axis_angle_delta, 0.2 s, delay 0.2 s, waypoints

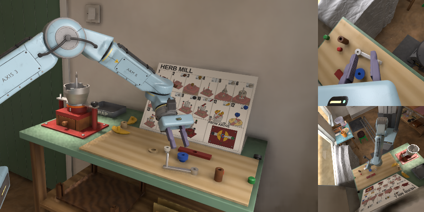R 673 17 96, 9 -74 -67, -99 -11 -1, 31. Base. Camera 410 -625 429, 29 91 -30, 96 -28 7

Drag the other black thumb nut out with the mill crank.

position: 1.2 -0.3 0.1; rotation: 0.40 -0.04 -0.91 29.2; gripper: 3.2
base: 0.0 0.0 0.0
